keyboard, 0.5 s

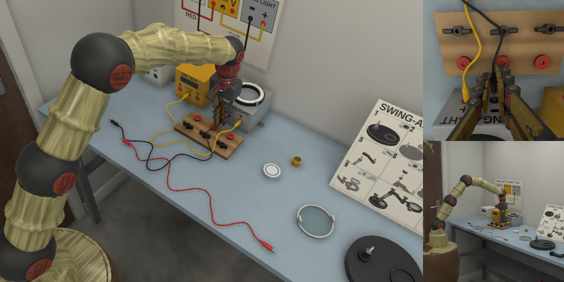R 104 785 817, 3 100 6, -84 0 55, 10. Base. Camera 843, 7 74 67, 100 -9 0

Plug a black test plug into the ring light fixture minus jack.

> d6 w10 x10
